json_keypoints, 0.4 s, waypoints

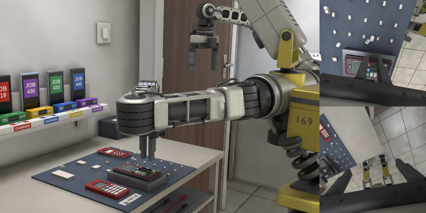R 401 -44 332, 0 0 -100, 0 -100 0, 110. L 329 297 78, 0 0 -100, -99 -15 0, 21. Base. Camera -486 1020 466, 71 -67 -20, -68 -73 2
{"right": {"points": [400.9, -43.8, 452.1, 401.0, 21.1, 332.0, 401.0, -108.9, 332.1]}, "left": {"points": [328.9, 297.1, 198.2, 308.4, 293.8, 78.3, 349.1, 300.1, 78.2]}, "base": [0.0, 0.0, 0.000]}

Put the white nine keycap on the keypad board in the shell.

{"right": {"points": [401.2, -43.9, 452.1, 401.2, 21.0, 332.0, 401.3, -109.0, 332.1]}, "left": {"points": [462.6, 248.4, 199.5, 442.0, 250.3, 79.5, 483.0, 247.0, 79.4]}}
